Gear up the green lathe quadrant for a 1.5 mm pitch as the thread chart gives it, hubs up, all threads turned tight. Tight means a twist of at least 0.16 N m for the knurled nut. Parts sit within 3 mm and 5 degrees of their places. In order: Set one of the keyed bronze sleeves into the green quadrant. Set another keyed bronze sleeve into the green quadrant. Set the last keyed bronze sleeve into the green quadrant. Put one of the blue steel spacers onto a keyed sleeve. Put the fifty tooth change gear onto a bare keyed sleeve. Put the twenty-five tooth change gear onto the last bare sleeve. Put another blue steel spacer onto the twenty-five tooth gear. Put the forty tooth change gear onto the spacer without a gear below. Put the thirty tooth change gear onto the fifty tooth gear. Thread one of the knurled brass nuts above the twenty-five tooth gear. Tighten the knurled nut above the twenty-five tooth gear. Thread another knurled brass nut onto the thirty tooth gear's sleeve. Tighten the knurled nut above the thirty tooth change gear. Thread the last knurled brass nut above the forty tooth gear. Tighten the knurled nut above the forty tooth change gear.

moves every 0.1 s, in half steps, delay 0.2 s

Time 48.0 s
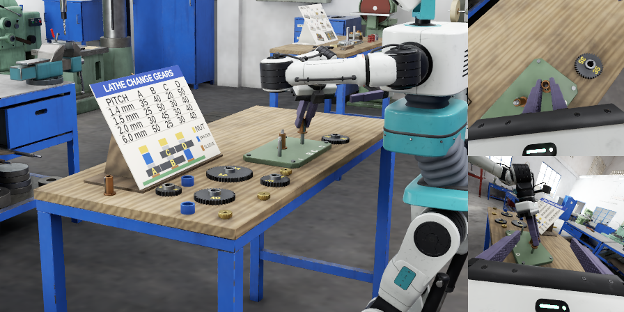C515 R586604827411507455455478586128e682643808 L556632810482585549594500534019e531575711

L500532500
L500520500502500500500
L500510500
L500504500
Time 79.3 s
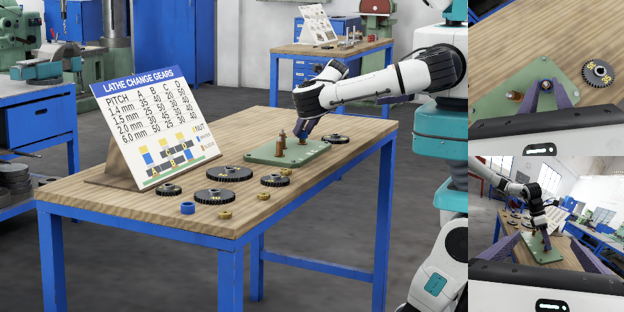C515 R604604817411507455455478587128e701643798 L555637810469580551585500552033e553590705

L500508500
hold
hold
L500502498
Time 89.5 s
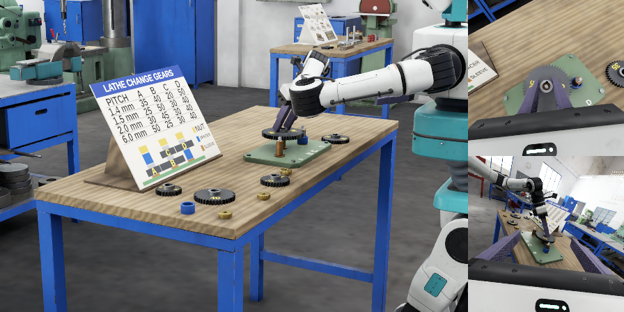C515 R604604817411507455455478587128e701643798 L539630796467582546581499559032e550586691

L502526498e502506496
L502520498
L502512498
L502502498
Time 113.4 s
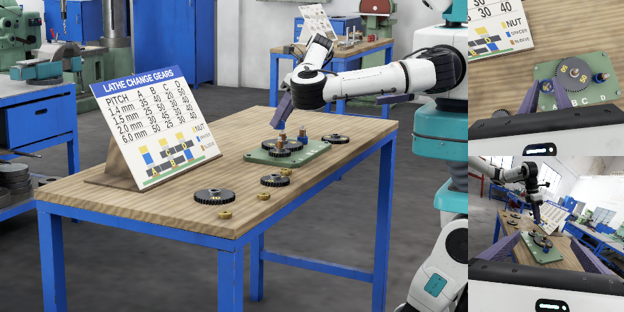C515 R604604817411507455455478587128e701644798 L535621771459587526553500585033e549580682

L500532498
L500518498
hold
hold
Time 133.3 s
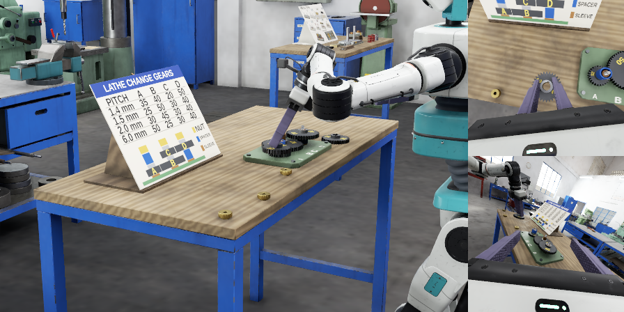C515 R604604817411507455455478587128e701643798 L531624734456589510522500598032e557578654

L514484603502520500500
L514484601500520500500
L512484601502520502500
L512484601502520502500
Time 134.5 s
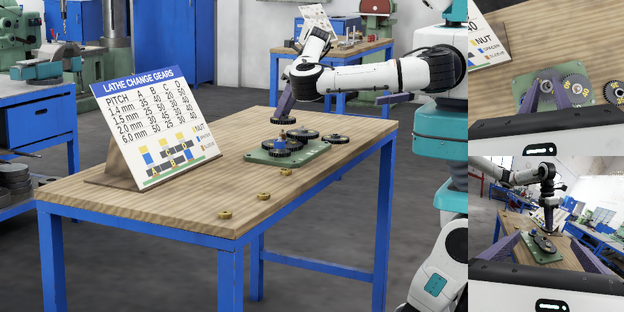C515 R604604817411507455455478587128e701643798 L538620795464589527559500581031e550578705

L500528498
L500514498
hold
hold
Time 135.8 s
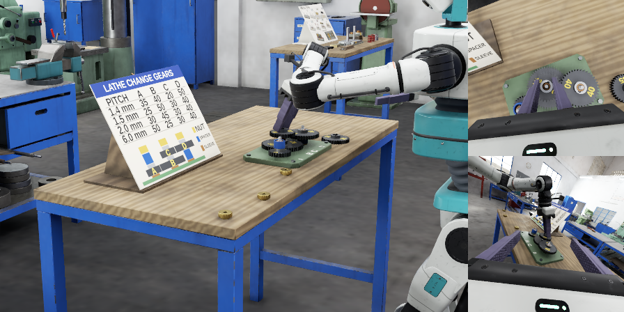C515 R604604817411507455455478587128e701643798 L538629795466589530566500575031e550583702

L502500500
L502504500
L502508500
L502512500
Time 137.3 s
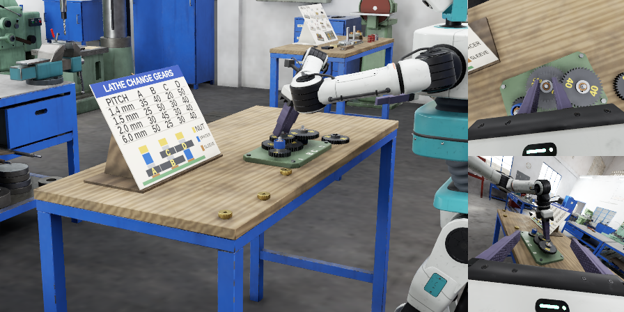C515 R604604817411507455455478587128e701643798 L538633795466589530566500575037e551585702

hold
L498496498
L500480496
L504460492
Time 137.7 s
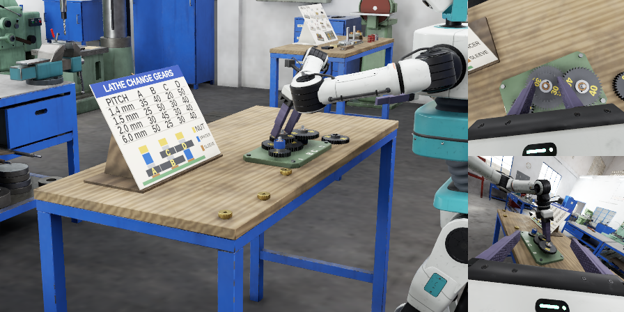C515 R604604817411507455455478587128e701643798 L538633795466589530566500575056e551585702

L503444478500498498500
L497440458498494496500
L484460429496488494500
L476484406495484492500
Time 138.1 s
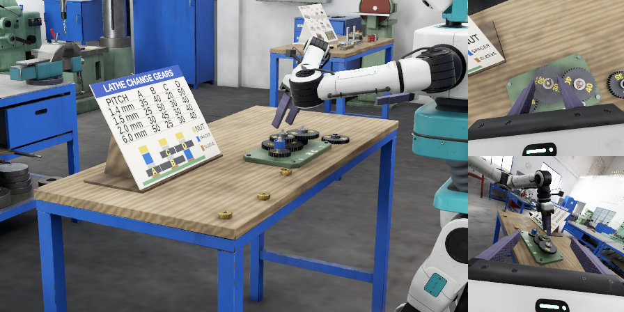C515 R604604817411507455455478587128e701643798 L539622790467590529565500576056e549580699

L470500394495482492500
L471504392495482492500
L471504392495482492500
L470502394495482490500e513492417
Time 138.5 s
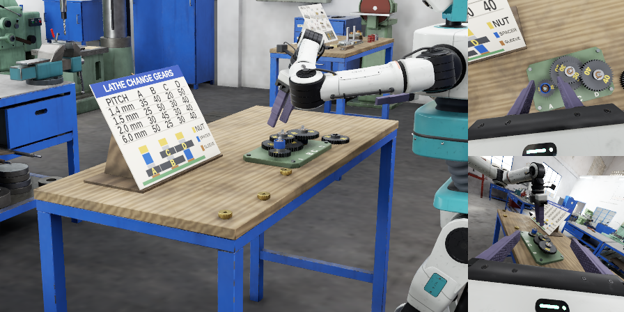C515 R604604817411507455455478587128e701643798 L533620768469592522554499584056e549579682

L470502394495482490500e517488417
L470502394495480492500
L470502394493480492500
L470502394493482492500
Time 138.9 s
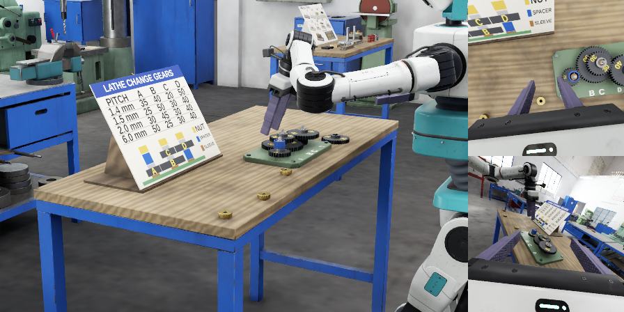C515 R604604817411507455455478587128e701643798 L525620742473595514540498592056e553577663

L470504394495482492500
L472502394497482490500
L472502394497482490500
L470502394497482492500
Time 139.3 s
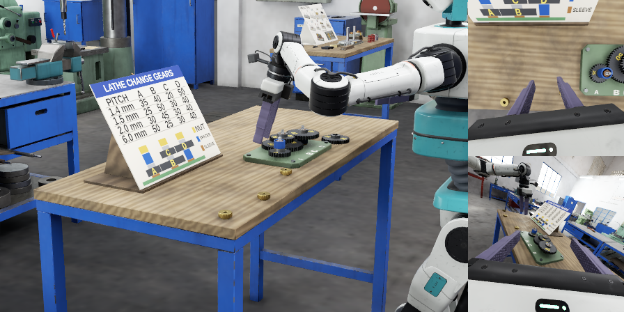C515 R604604817411507455455478587128e701643798 L520621721478597508529499596056e560575648

L470502396497482492500
L470502396499482490500
L470502396499482490500
L472502396499482490500
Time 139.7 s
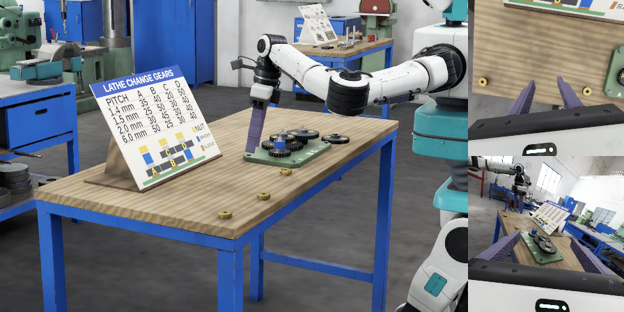C515 R604604817411507455455478587128e701643798 L513621698484599504515498599056e568573637

L472502396499482490500
L470502394498482492500
L470502396497482492500
L472502396497482492500
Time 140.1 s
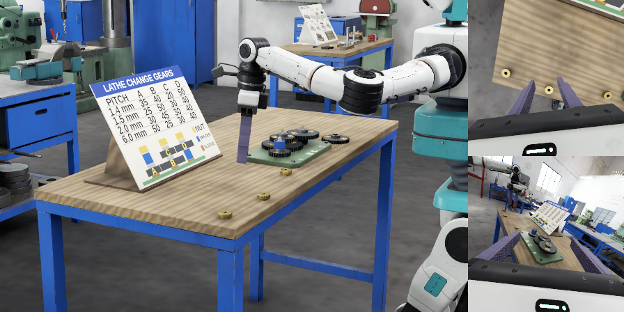C515 R604604817411507455455478587128e701643798 L507622675491600502502498600056e573571631

L472508398498482492500
L472518404498482492500
L478540427498486494500
L487556455498492496500
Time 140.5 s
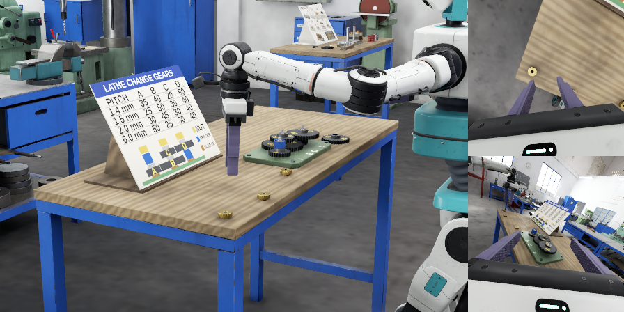C515 R604604817411507455455478587128e701643798 L501624653498600501488499599056e573571631

L493554478
L496542494
L498524498
L500508500
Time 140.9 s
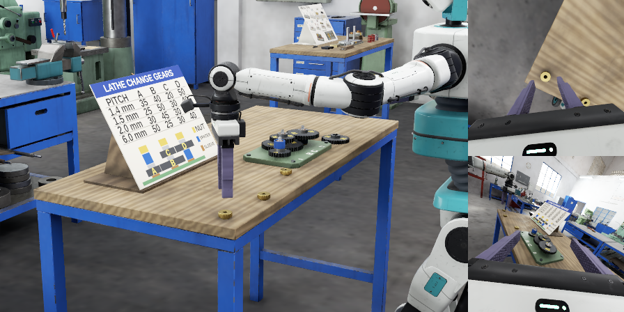C515 R604604817411507455455478587128e701643798 L499635647501600501484499599056e572573632

hold
hold
L500518500
L498536500
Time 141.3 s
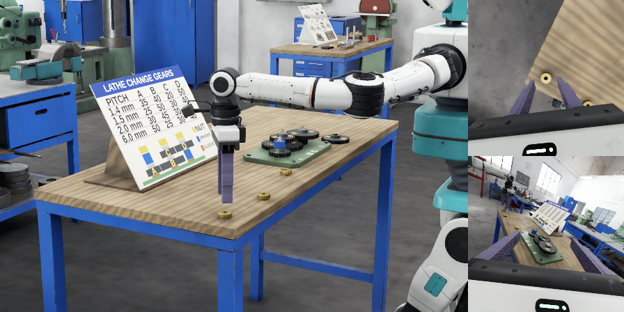C515 R604604817411507455455478587128e701643798 L499636647500600500484500599056e573573632

L498540498
L500536498
L500532500
L500526500
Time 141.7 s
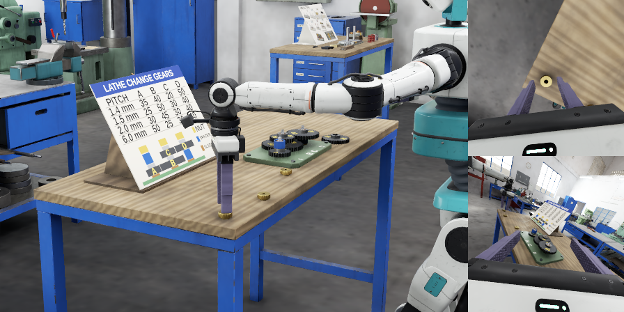C515 R604604817411507455455478587128e701643798 L499644646500600500484500599056e573574632

L500514500
L500504500
hold
L500500500500498500460
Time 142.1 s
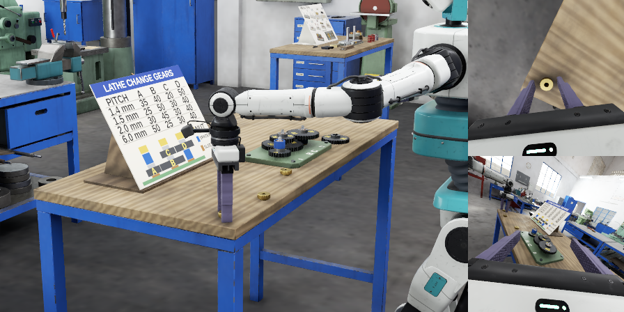C515 R604604817411507455455478587128e701643798 L499647646500600500484500599056e573575632

L500500500500498500460
L500500500500500500460
hold
L500500500500500500460
L500500500500500500490
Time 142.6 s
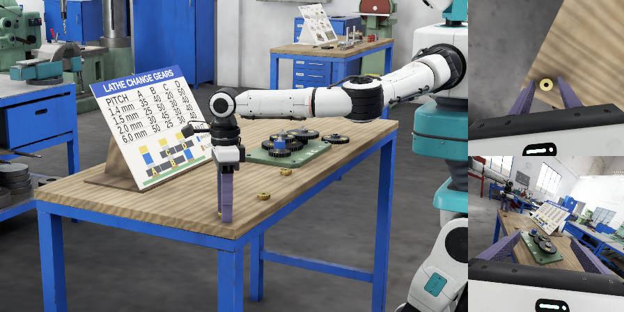C515 R604604817411507455455478587128e701643798 L499647646500600500484500599035e573575632

L500490500500500500490
L500472500500500500490
L500450500
L500432500e500480498
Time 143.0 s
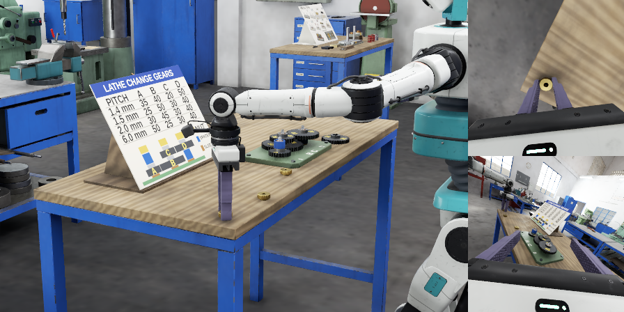C515 R604604817411507455455478587128e701643798 L499646646500600500484500599031e573575632

L500432500
L500448500
L500470500
hold
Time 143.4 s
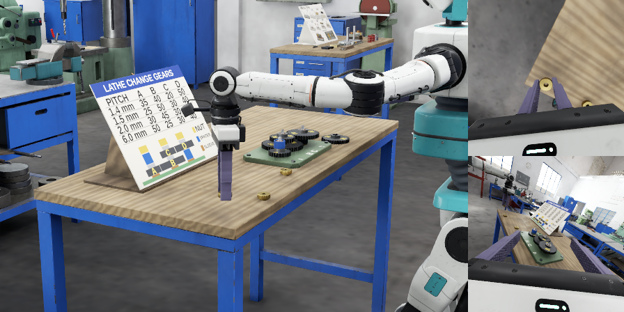C515 R604604817411507455455478587128e701643797 L499632646500600500484500599031e572571632

L500496500
hold
hold
L505500520500496500500
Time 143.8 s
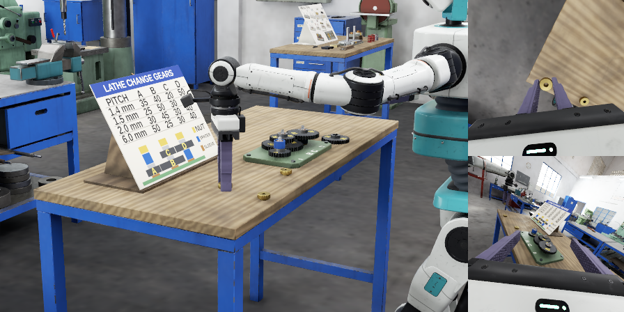C515 R604604817411507455455478587128e701643797 L499630646500600500484500599031e572571632

L511498543500490500500
L520496567500482500500
L527494586500476500500
L530494596500474500500
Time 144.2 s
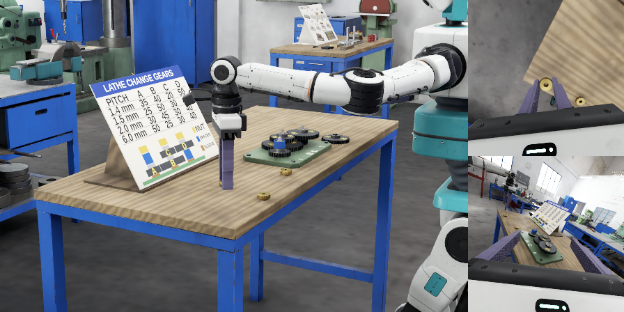C515 R604604817411507455455478587128e701643798 L501629652500600500478500598031e572571632

L530494602500472498500
L530494602502472498500
L530494602502472500500
L530494602500472500500
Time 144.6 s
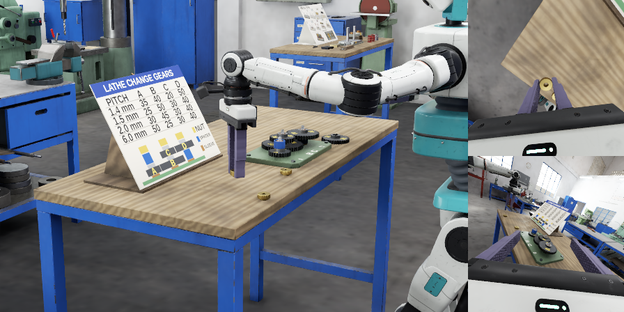C515 R604604817411507455455478587128e701643798 L507628674500600499459500591031e569573635

L530494602500472498500
L528494604502470498500e465506546
L530494602502470500500
L530492602500472500500
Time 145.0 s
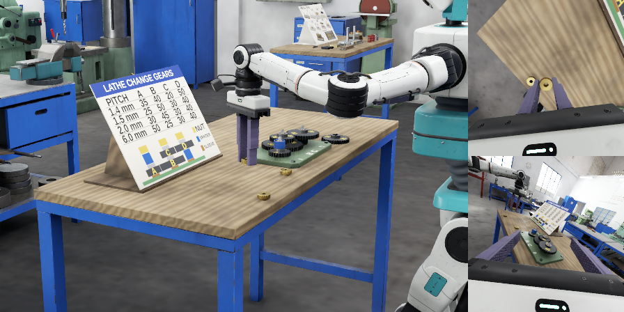C515 R604604817411507455455478587128e701643798 L514627699500600500438500579031e562575644

L530494602500472500500
L530494602500472500500
L530494602502472500500e470496568
L530494602502472500500e471484572
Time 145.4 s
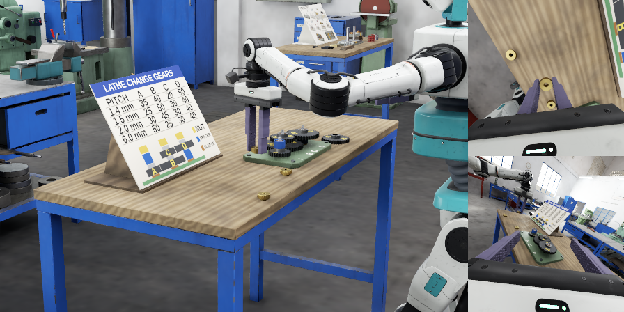C515 R604604817411507455455478587128e701643798 L520626719500600499424500565031e555577658

L530494602502472498500e475486577
L530494602502472500500e479482579
L530494602500472500500e483480585
Re500500500 L530492602500472500500
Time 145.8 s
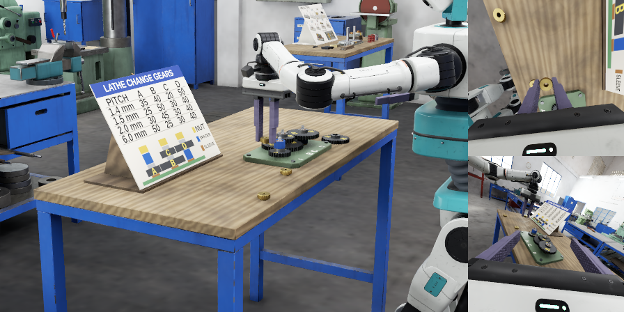C515 R604604817411507455455478587128e701643798 L527624741500600500412500548031e549574674

L528492600502472500500
L528494598502472500500
L527496590502476500500
L520496569502482502500
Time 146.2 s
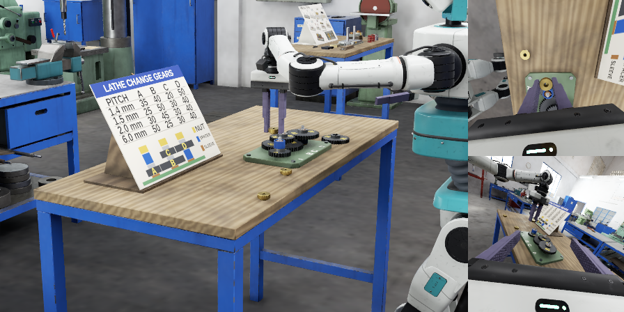C515 R604604817411507455455478587128e701643798 L534623766501600500403501525031e548571694

L513496545500488502500
L507498522500494500500
hold
hold
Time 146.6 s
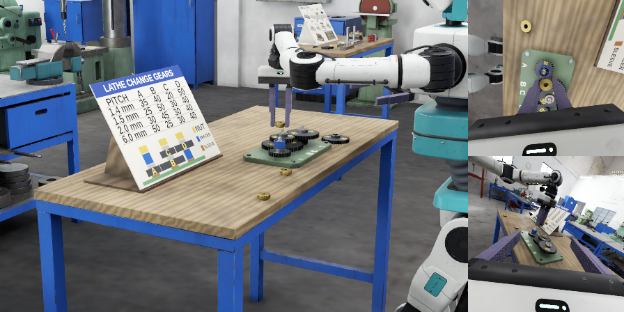C515 R604604817411507455455478587128e701643798 L537622777500600500401500516031e549570705

hold
L499504484
L498510468
L496516466502498500500
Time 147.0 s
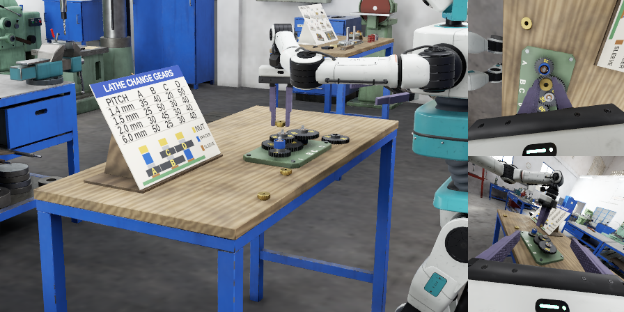C515 R604604817411507455455478587128e701643798 L537622777500600500401500516031e549570704

L498520474
L499520486
L500520494
L500518498
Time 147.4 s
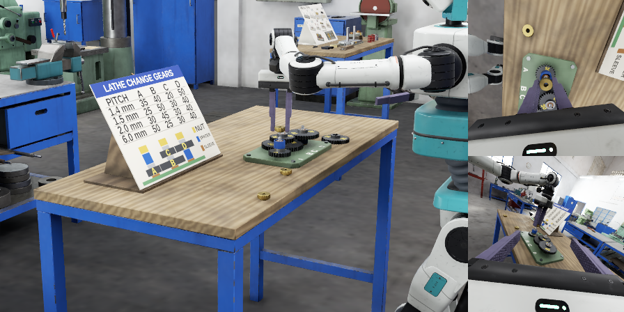C515 R604604817411507455455478587128e701643798 L537626771500600501401500515031e548573697

L500516500
hold
hold
L500502500498514500500
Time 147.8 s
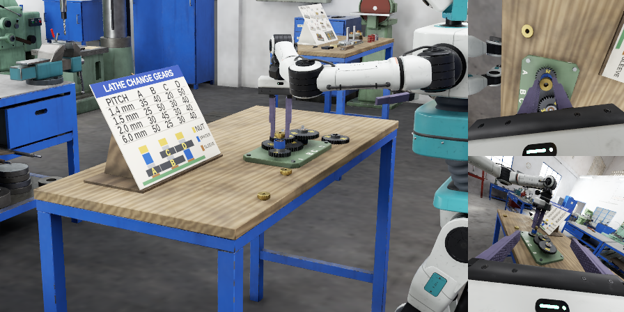C515 R604604817411507455455478587128e701643798 L537630770500600501401500515031e548574697

L498502500498532500500
L500502500500562500500
L500502500500590500500
L500502500500604500500
